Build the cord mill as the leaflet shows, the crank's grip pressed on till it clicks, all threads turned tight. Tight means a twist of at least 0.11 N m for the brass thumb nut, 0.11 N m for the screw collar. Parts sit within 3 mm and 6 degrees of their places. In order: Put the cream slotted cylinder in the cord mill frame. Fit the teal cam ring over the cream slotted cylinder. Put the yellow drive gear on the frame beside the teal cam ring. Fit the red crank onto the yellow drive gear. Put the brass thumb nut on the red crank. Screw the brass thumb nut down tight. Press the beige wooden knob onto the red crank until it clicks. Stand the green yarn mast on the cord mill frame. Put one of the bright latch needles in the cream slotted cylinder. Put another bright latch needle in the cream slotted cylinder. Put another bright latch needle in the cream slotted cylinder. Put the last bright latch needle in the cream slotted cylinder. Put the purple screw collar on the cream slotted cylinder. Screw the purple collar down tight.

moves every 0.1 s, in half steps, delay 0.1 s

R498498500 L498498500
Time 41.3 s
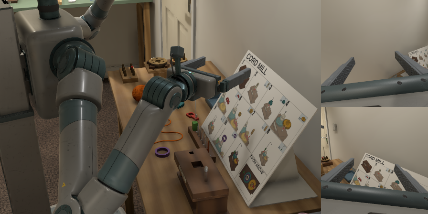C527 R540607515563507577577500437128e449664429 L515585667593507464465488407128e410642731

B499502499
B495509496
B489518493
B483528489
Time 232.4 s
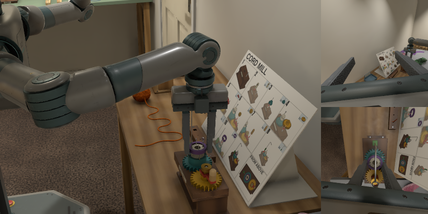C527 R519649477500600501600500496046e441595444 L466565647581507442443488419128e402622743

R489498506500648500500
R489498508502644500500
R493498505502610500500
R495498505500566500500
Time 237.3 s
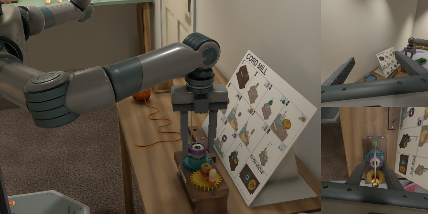C527 R519650477499600501599500515054e441595445 L466565647581507442443488419128e402622743

R502498502500422500500
hold
hold
hold
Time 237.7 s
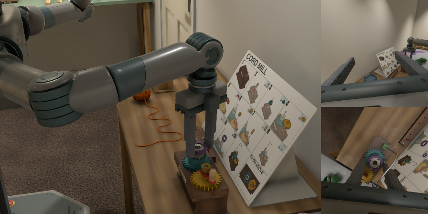C527 R520650477499600501577500564054e442595446 L466565647581507442443488419128e402622743

hold
R498498500500506498485
R496498501500518498500
R494498499500556500500
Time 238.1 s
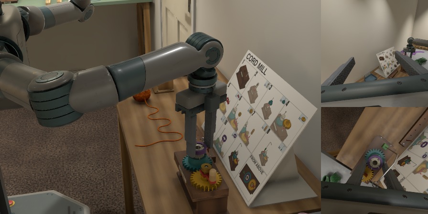C527 R520650477499600501577500564045e442595446 L466565647581507442443488419128e402622743

R489498498500600500500
R487498498500632500500e493498495
R486498501500648500500e493496495
R486498503500650500500e495494497
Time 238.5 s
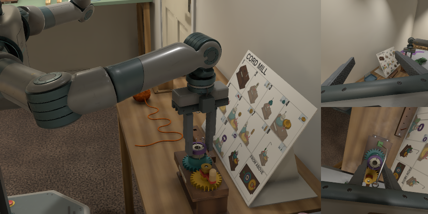C527 R519650477500600501596500527045e441595445 L466565647581507442443488419128e402622743

R487498505500650502500e493494497
R487498507502648502500
R489498506502644502500
R491498506502610500500
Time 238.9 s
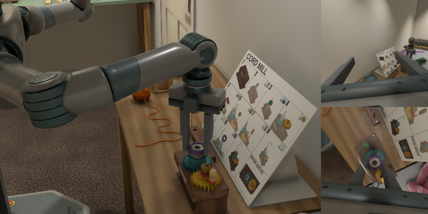C527 R518650477501600501585500448045e440594443 L466565647581507442443488419128e402622743

R493498505500566500500
hold
hold
R496498501500502502500
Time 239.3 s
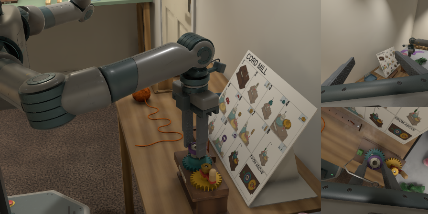C527 R517650478502600501551500414045e439595443 L466565647581507442443488419128e402622743

hold
hold
R500498498500454500510
R501498496500408500500
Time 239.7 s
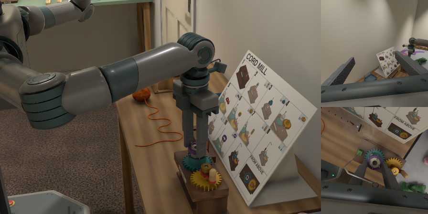C527 R517650478501600501550500414045e439594443 L466565647581507442443488419128e402622743

R505498495500368500500e512500508
R507498495500354500500
R508498499500350500500
R508496500500350500500
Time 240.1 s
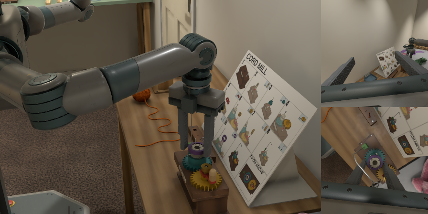C527 R518650477500600501589500455055e440595443 L466565647581507442443488419128e402622743

R509496502498350500500e517496513
R509498504498350500500e515492514
R505498503500376498500e510494508
R503498504500422500500
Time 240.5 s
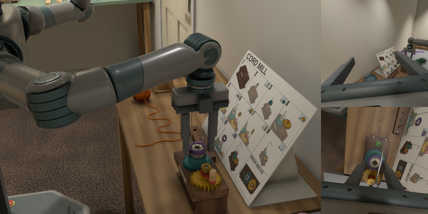C527 R519650477499600501594501535055e442595445 L466565647581507442443488419128e402622743

R498498500500464500500
R498498500
hold
hold
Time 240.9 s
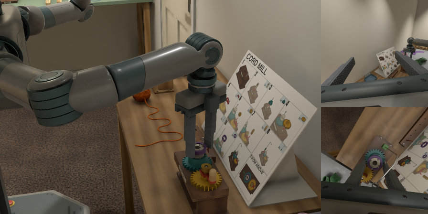C527 R520650477499600501576500564055e442594445 L466565647581507442443488419128e402622743

R498496500500506500484
R496496501500518500500
R494498499500558500500
R491498498500600500500
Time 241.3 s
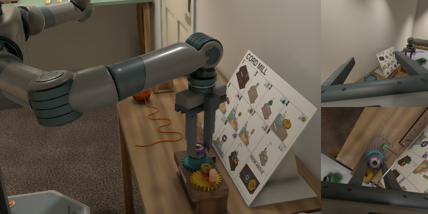C527 R520650477499600501578501562045e442594445 L466565647581507442443488419128e402622743

R487498498500632500500
R487498498500646500500
R486498501500650500500e491498494
R486498503500650500500e495494497
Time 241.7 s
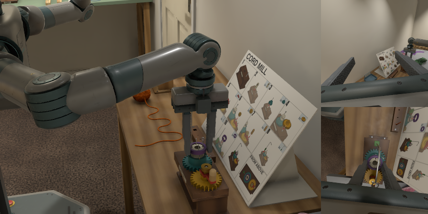C527 R519650477500600501600500507045e441595444 L466565647581507442443488419128e402622743

R487498507500648500500e493490497
R489498508500644502500
R491498506500610502500
R493498505500568502500
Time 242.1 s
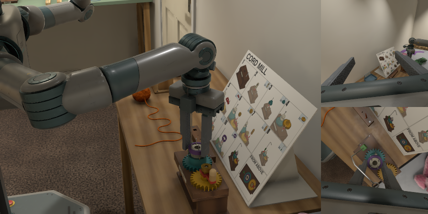C527 R517650478501600501573500432045e439594443 L466565647581507442443488419128e402622743

hold
hold
R496498501
hold
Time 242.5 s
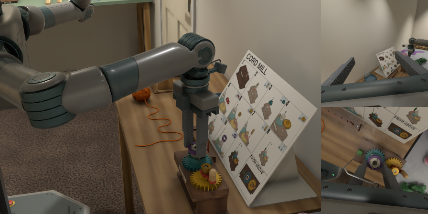C527 R517650478501600501550500413045e439594443 L466565647581507442443488419128e402622743

R498498500502482500510
R500498498500440500509
R501498496500396500500
R505498495500366500500
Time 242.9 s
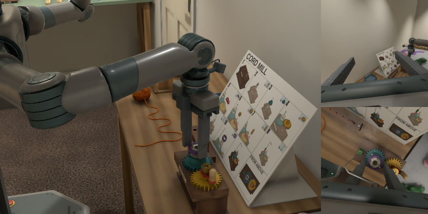C527 R517650478501600501558501418054e439594443 L466565647581507442443488419128e402622743

R507496497500354500500e510498508
R508496499500350500500
R508496500500348500500
R509496502500348500500
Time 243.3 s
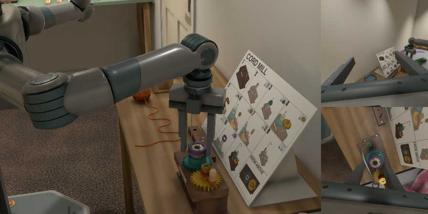C527 R518650477500600501598501480054e440595444 L466565647581507442443488419128e402622743

R509498504500352498500
R505498503500390498500
R502498502500436498500
hold
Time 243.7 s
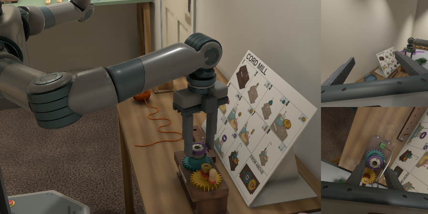C527 R520650477499600501583500556054e442596445 L466565647581507442443488419128e402622743

hold
hold
hold
R496496501500506500485e500492502
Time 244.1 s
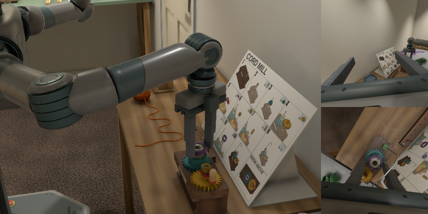C527 R520650477499600501576500565054e442596445 L466565647581507442443488419128e402622743

R496496501500518500500
R494496499500556500500
R489498498500600500500
R487498498500632500500
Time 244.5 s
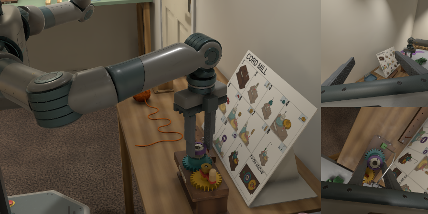C527 R520650477500600501586500552046e442595445 L466565647581507442443488419128e402622743

R486498499500648502493e495496497
R486498503500650502500e493492497
R487498505500650502500
R487498507500648502500
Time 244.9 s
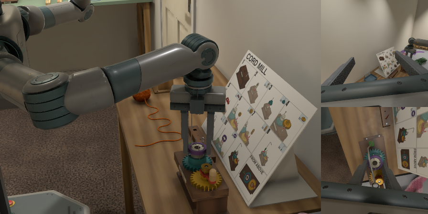C527 R518650477500600501597500476046e440595444 L466565647581507442443488419128e402622743

R489498506502644500500
R491498506502610500500
R493498505502566500500
hold
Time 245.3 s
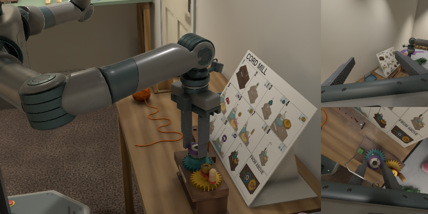C527 R517650478501600501557500418046e439595443 L466565647581507442443488419128e402622743

hold
R496498501500502502500
hold
hold
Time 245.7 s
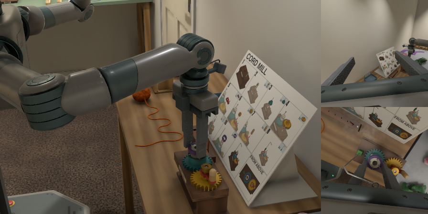C527 R517650478502600501550500414046e439595443 L466565647581507442443488419128e402622743

R498498498500454502510
R500496498500408500508e509498506
R503496495500368500500
R507496497500354500500
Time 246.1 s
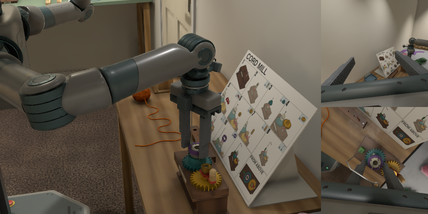C527 R517650478501600501572501430054e439595443 L466565647581507442443488419128e402622743

R509498496500350500500e512498510
R510498498500348500500e514496512
R508498500500348500500
R507496505498348498500
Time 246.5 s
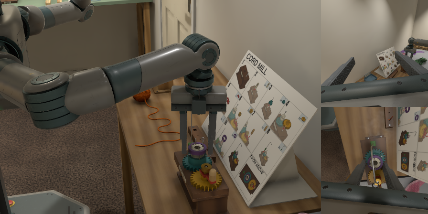C527 R519650477499600502600501505054e440595444 L466565647581507442443488419128e402622743

R505498505498378498500
R503498504500422498500
R500498502500464500500
R498498500
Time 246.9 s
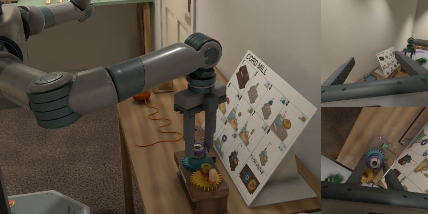C527 R520650478499600501578500563054e442595445 L466565647581507442443488419128e402622743

hold
hold
R496498501500506500485
R496496501500520500500
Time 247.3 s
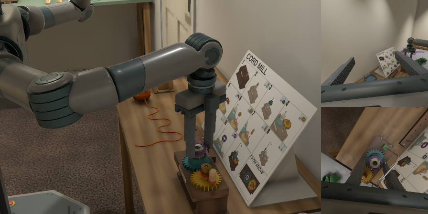C527 R520650477499600501576500565054e442595445 L466565647581507442443488419128e402622743

R494498499500558500500
R491498498500600500500e493492497
R487498498500632500500
R486498499500648500500
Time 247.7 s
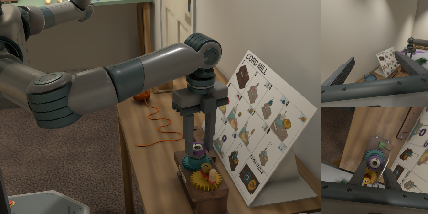C527 R519650477499600501593500536045e442595445 L466565647581507442443488419128e402622743

R486498501500650500500
R486498503500650502500
R487498505502648502500
R487498507500644502500e496492499
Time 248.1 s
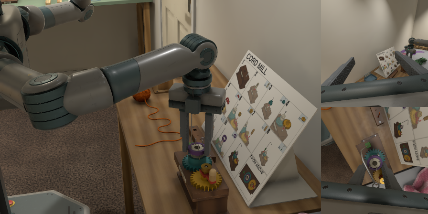C527 R518650477501600501590500457045e440595443 L466565647581507442443488419128e402622743

R489498506500610502500e498494500
R493498505500566502500
R494498503
hold
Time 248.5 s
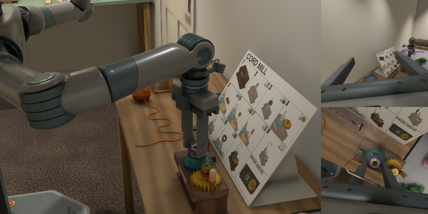C527 R517650478501600501552500415045e439594443 L466565647581507442443488419128e402622743

hold
hold
R498498498500454500510
R502498498500408500509
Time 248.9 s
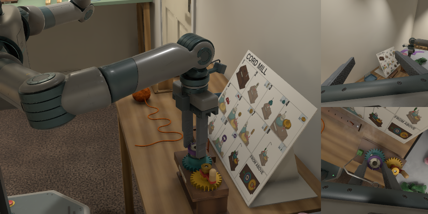C527 R517650478501600501551500414046e439594443 L466565647581507442443488419128e402622743

R505498495500368500500
R507498497500354500500e514498510
R507498497500350500500e516498511
R508498500500348500500e514496512
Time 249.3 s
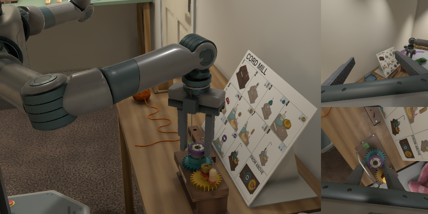C527 R518650477500600502593500464054e440595443 L466565647581507442443488419128e402622743

R508498500500348500500e514498512
R509498504500350498500
R507498505498378498500
R503498504498422498500
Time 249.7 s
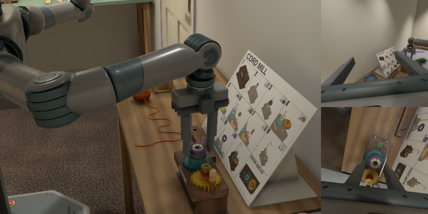C527 R519650477499600501590500545054e441595445 L466565647581507442443488419128e402622743

hold
R498496500500488500500
hold
hold
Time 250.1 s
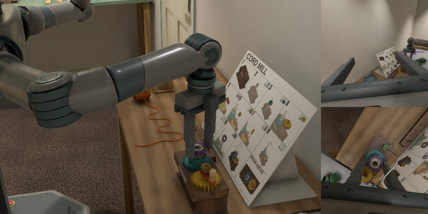C527 R520650478499600500576500565054e442595445 L466565647581507442443488419128e402622743

hold
R496498501500506500485
R496498501500518500500
R494498499500558500500
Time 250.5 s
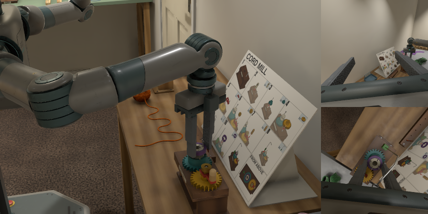C527 R520650478499600501577500564045e442595445 L466565647581507442443488419128e402622743

R491498498500600500500
R487498498500632500494e493498495
R486498499500648500500e493496495
R486498501500650502500e491494496
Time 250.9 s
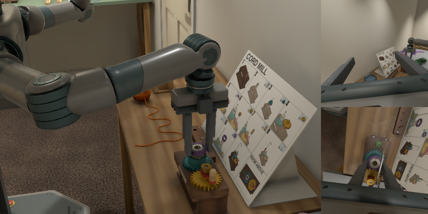C527 R519650477500600501599500517045e441595444 L466565647581507442443488419128e402622743

R486498503500650502500e491496496
R487498505500648502500e493496497
R487498507500644502500
R489498506500610502500
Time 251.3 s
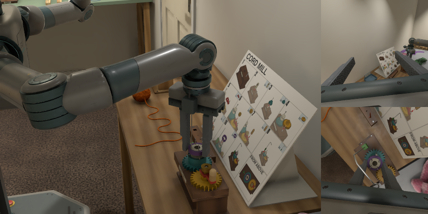C527 R518650478501600501580500439045e439595443 L466565647581507442443488419128e402622743

R491498504500566502500
hold
R494498501
R494498501500502502500
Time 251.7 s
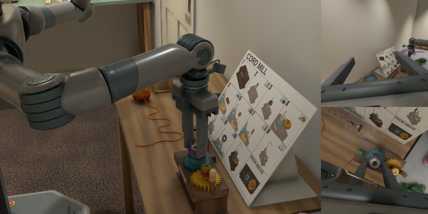C527 R517650478502600501551500414045e439595443 L466565647581507442443488419128e402622743

hold
hold
R498498498500454502510
R499498496500406502509
R503498495498368502500e514502510
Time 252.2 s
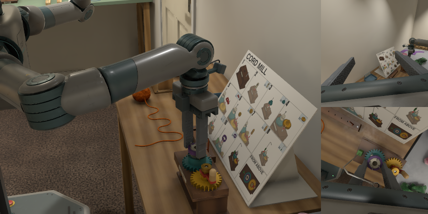C527 R517650478502600501553500415046e439595443 L466565647581507442443488419128e402622743

R506498497498354500500
R508498499498350500500
R508498500500348500500e514496512
R508498500500348500500e514496512
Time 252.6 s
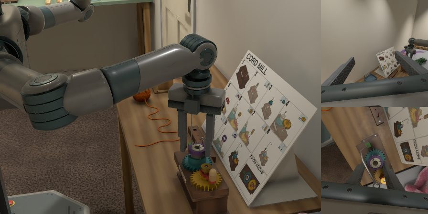C527 R518650477500600501596500474054e440595444 L466565647581507442443488419128e402622743

R509496502500348500500e517494513
R505498503500378500500
R503498504500422500500
hold
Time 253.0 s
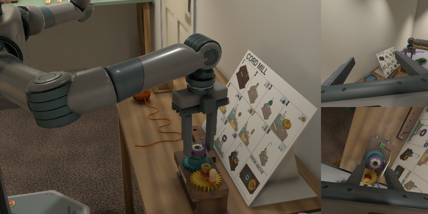C527 R519650477499600501585500552054e442595445 L466565647581507442443488419128e402622743

hold
hold
hold
hold
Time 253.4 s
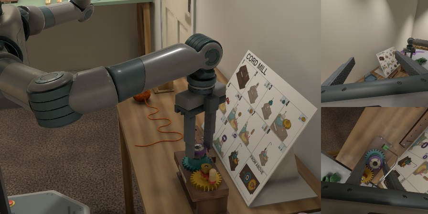C527 R520650478499600501576500565054e442595445 L466565647581507442443488419128e402622743

R498498500500506500485
R496498501500518500500
R494498499500552500500
R491498498500588500500
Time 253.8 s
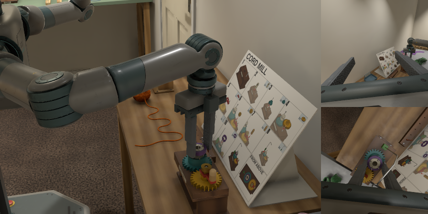C527 R520650478499600501579500561046e442595445 L466565647581507442443488419128e402622743

R489498498500616500500
R487498498500628500500e493496495
R488498500500632500504
R486498501500632502500
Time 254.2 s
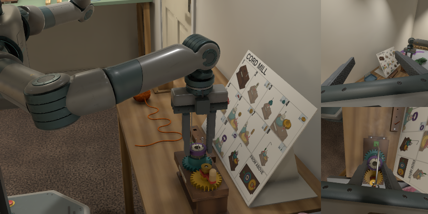C527 R519650477500600502600500505046e441596444 L466565647581507442443488419128e402622743

R486498503500634502500
R487498505500628502500
R489498504500594502500
hold
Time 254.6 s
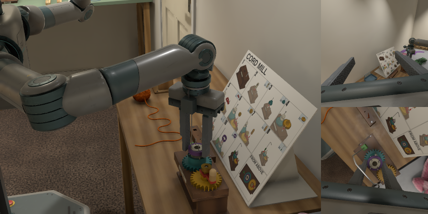C527 R518651478502600501578500438046e439595443 L466565647581507442443488419128e402622743

hold
R494498501
hold
hold
